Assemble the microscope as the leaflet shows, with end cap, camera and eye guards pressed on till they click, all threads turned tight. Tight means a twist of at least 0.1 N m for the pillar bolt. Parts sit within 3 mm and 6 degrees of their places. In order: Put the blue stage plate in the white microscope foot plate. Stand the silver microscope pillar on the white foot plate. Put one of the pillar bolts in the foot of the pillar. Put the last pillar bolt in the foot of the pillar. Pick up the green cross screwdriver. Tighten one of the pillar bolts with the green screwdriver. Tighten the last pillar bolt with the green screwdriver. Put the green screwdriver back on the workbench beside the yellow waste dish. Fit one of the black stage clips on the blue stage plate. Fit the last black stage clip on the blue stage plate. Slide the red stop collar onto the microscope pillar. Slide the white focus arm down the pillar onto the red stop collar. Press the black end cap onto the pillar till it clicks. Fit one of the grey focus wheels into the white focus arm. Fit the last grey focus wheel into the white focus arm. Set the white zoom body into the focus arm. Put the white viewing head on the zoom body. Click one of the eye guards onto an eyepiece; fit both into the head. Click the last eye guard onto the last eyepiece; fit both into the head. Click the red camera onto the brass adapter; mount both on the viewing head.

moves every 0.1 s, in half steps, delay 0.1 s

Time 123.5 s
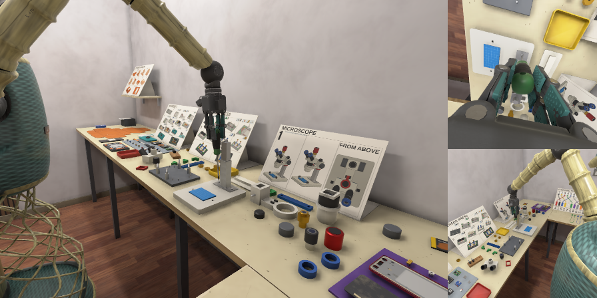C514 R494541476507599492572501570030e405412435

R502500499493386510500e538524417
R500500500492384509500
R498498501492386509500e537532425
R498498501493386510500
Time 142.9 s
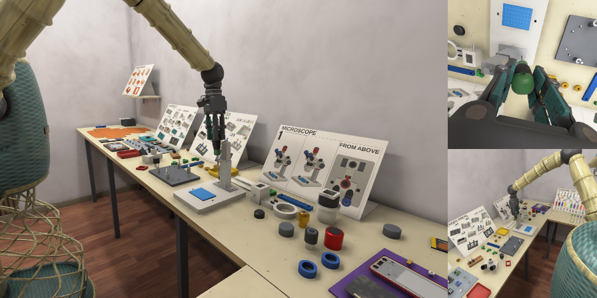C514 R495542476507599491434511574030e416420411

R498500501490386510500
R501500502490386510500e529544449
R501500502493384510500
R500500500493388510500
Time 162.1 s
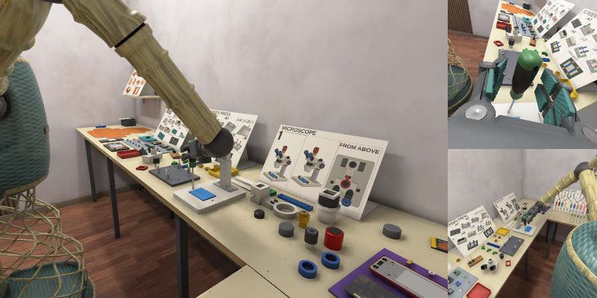C514 R474555458458537583590502545060e426447367

hold
R498498501500500500460
R498498501500500500460
R498498501500500500460
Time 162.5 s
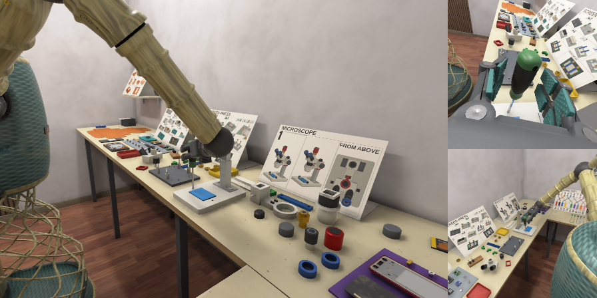C514 R474555458458537583590502545055e426447368

R498500501500500500472
hold
hold
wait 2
R500484503500500497500
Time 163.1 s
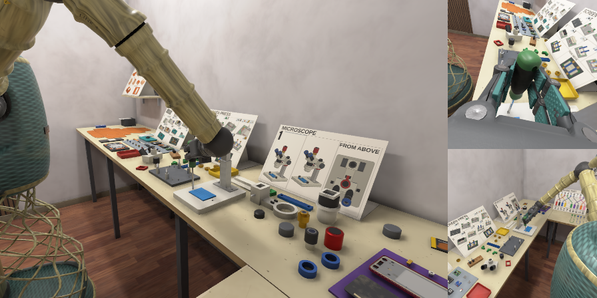C514 R474555458458537583590502545032e426447368

R498470507501496492500
R491466522504490475500
R484470539509482456500
R481474551514474442500
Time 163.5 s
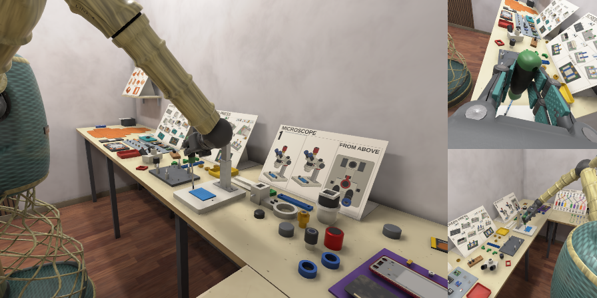C514 R473550461458541581587493549033e424443368

R478480551514468438500
R478482551512466439500
R480482550512464439500
R480484547510462440500
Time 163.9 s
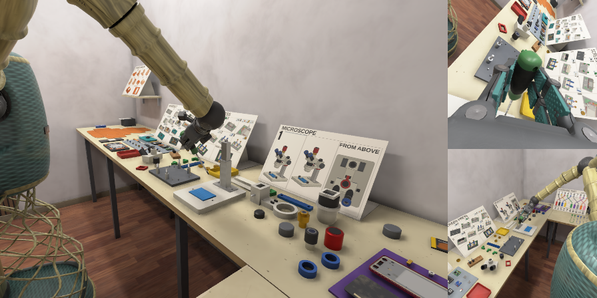C514 R469546472460552576560452564033e421440368

R482486543510458440500
R487488542510458443500
R491492544510456446500
R495502544508454447500
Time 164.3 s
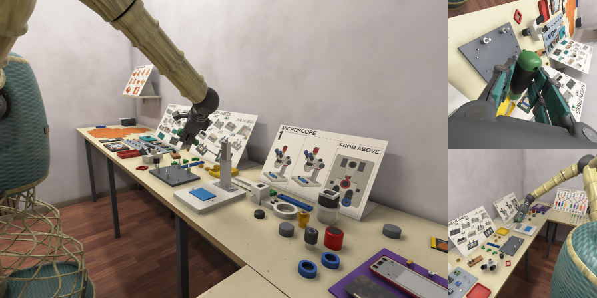C514 R466543481463564568512431571033e420437370

R503512540506452448500
R507522537508450450500
R511526534506450451500
R513530528505448454500
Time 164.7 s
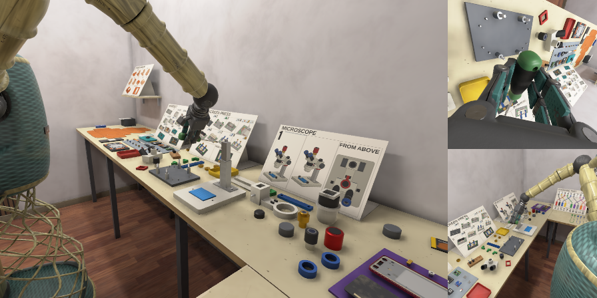C514 R467547490466574558459433562033e423437377

R515530524505446454500
R519534519505444456500
R522536513503444458500
R524540509503442460500
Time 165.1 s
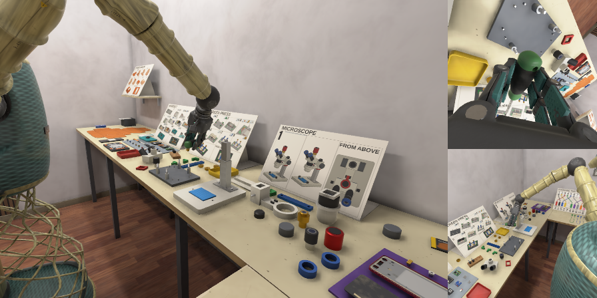C514 R471554494470583547419452534033e428440384

R526540508501440462500
R528540504501438464500
R527542503499438466500
R528544501501436467500
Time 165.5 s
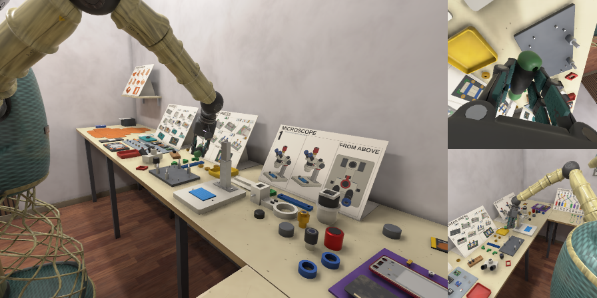C514 R477563496475590535403477491033e433446390

R531546502500436470500
R532552499497436472500
R529554499497442475500
R519550499498460484500
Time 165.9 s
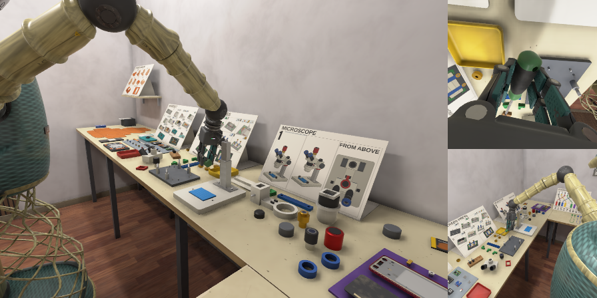C514 R483574496480595523416496446033e438453397

R508538501500480493500
R500522500499492496500
R500508500
hold
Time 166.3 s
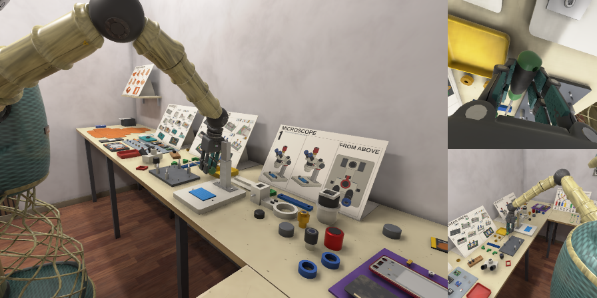C514 R485581495483597520425500434033e441458400

hold
R500514500
R500530500
R500536500
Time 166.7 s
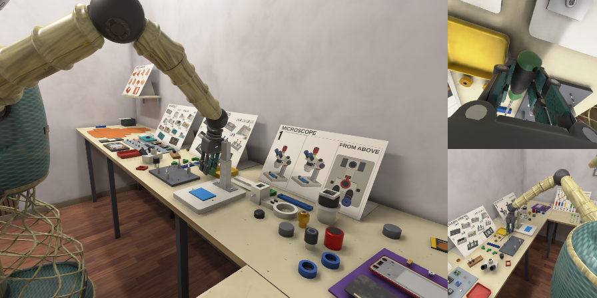C514 R485583495483597519424500434033e441458401

R500530500
R499522498
R499514498
R498508501
